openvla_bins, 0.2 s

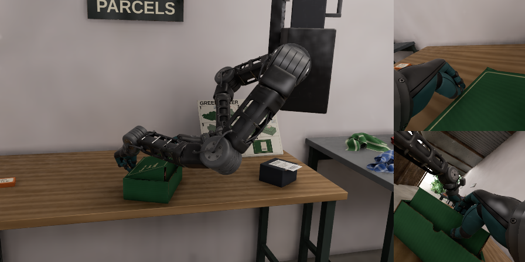R -98 104 1492, -68 73 2, -71 -65 -27, 47, tips 16 15 124, 24 77 125, 6 77 125, -10 41 66. L -259 147 1525, 14 80 59, 80 26 -54, 0, tips 15 -43 123, 24 -52 125, 6 -50 125, -10 -41 60. Base. Camera 597, 3 -97 -25

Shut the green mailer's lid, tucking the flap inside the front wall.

130 129 128 128 127 133 113 128 129 128 128 128 128 128 128 128 128 128 128 128 128 128 128 128 128 0 128 129 127 128 128 128 128 128 128 128 128 128 128 128 128
